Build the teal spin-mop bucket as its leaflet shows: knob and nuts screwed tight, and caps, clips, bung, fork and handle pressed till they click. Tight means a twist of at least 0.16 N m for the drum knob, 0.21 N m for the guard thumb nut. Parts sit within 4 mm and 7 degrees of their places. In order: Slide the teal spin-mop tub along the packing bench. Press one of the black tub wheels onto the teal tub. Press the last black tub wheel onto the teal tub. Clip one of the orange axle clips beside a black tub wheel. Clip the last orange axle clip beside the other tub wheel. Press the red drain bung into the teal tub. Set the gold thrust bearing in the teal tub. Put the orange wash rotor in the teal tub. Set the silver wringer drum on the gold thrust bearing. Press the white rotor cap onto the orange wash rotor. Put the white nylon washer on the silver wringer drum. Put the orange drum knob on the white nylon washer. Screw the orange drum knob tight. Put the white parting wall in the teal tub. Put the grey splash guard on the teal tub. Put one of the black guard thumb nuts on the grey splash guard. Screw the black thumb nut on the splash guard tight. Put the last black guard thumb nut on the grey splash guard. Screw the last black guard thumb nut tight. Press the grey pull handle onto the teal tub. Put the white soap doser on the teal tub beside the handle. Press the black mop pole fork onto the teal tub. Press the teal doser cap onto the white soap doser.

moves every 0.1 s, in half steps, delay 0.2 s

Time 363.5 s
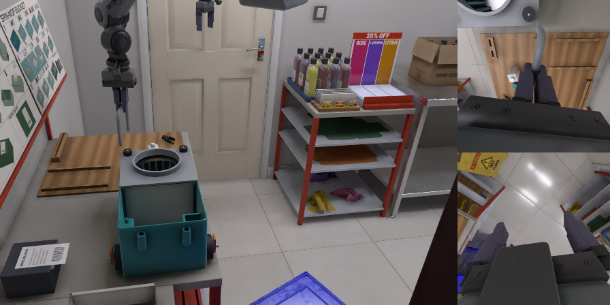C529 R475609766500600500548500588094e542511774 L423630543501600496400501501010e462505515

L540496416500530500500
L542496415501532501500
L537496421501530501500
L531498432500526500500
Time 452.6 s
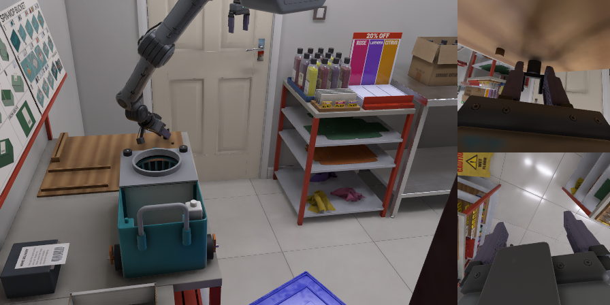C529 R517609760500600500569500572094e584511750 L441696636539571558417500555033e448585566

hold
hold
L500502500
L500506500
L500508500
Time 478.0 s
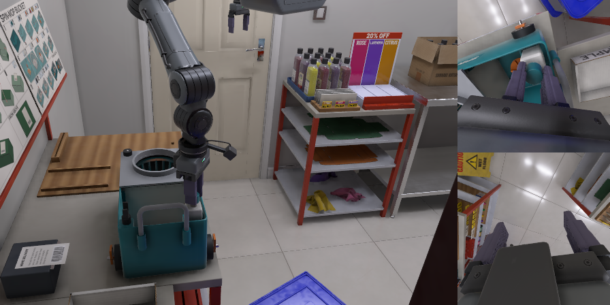C529 R517609760500600500569500572094e584511750 L487650455500600500470500405027e456539507

L500512500
L500510500
L500510500
L499510499
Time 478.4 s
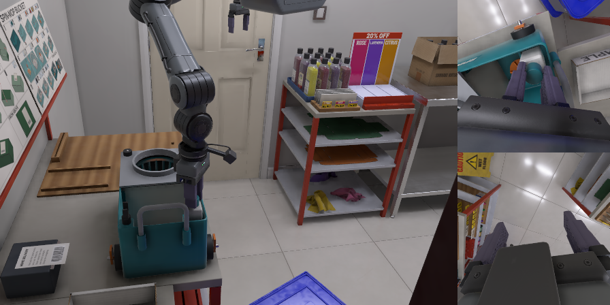C529 R517609760500600500569500572094e584511750 L487653454500600500470500405027e457540507

L500514500
L500520503
L500522503
L500526503
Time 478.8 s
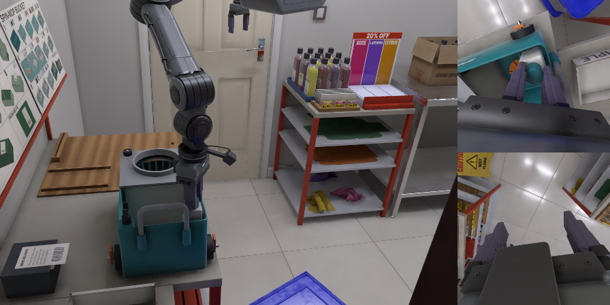C529 R517609760500600500569500572094e584511750 L487653454500600500470501405027e457541507

L500528503
hold
hold
L500520503
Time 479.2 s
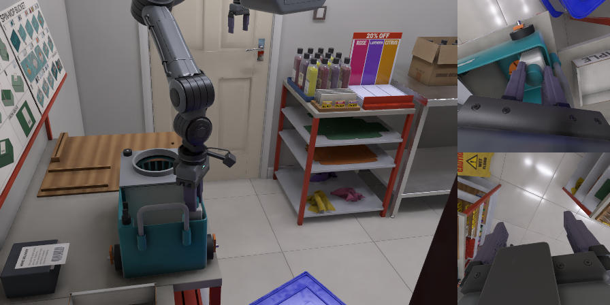C529 R517610760500600500569500572094e584511750 L487655454501600501470501405028e458542506

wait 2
L500514503
L500508503500500500510
hold
L500506503
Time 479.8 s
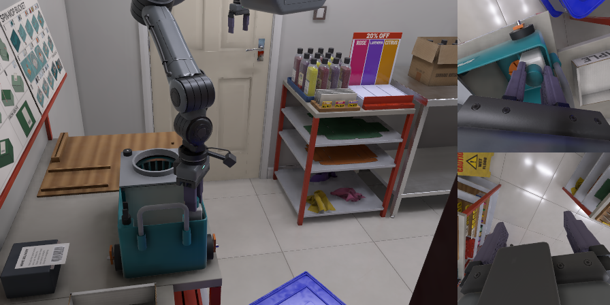C529 R517609760500600500569500572094e584511750 L487655454500600500470500405027e458542507

hold
hold
hold
hold
hold
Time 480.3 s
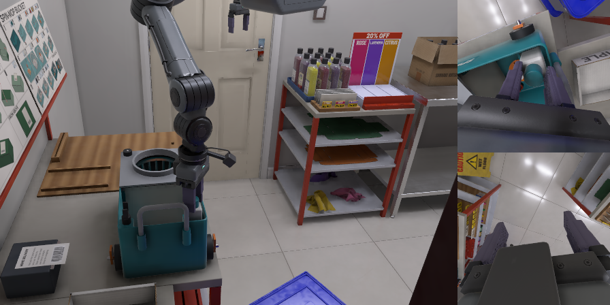C529 R517609760500600500569500572094e584511750 L486655454500600500470500405037e457542507

L501490501
L504474502
L507458499
L511452501500500500540
L520456504500500500540
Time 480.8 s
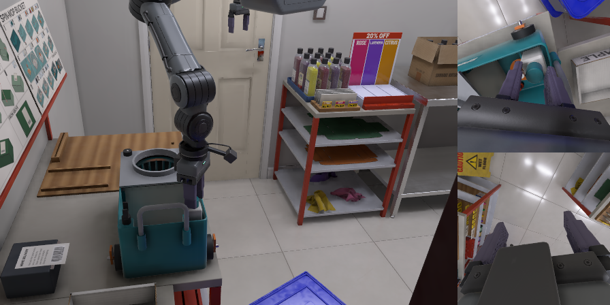C529 R517609760500600500569500572094e584511750 L487651454500600500470500405037e457540507

L531460507501500501540
L546454510503500500540
L557444510501500499540
L559440512500500500532
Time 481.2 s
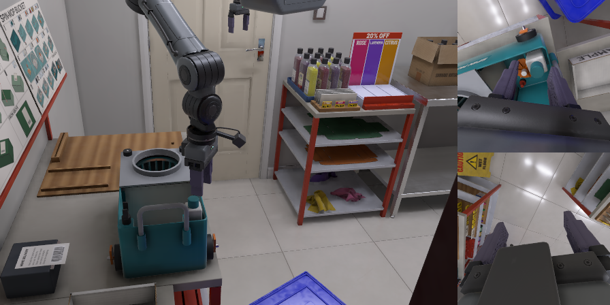C529 R517609760500600500569500572094e584511750 L493641456500600501470501405055e455535507

L557442513
L549452510
L535466506
L518484505
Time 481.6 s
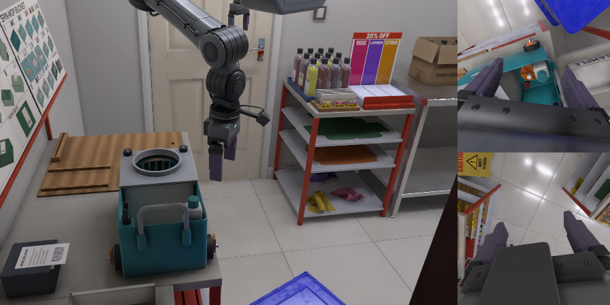C529 R517609760500600500569500572094e584511750 L505628458500600500470500405094e456533505

L505496503
L500500500
hold
hold
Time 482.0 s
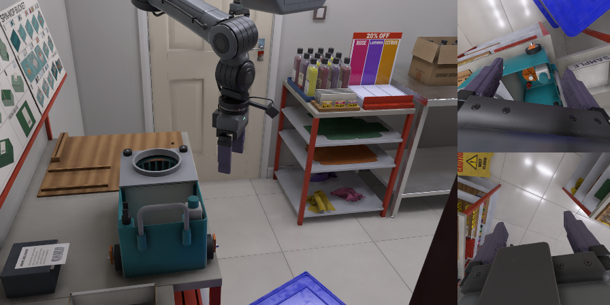C529 R517609760500600500569500572094e584511750 L509624459500600501470501405094e458533504

hold
hold
hold
hold
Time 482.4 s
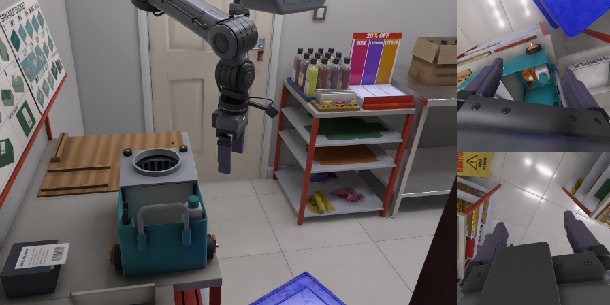C529 R517609760500600500569500572094e584511750 L509624459500600501470501405094e458533504

hold
hold
hold
hold
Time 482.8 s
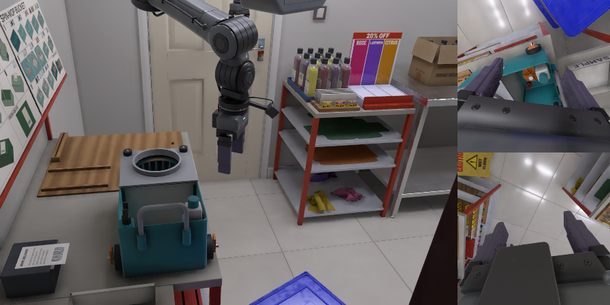C529 R517609760500600500569500572094e584511750 L509624459500600501470501405094e458533504

done
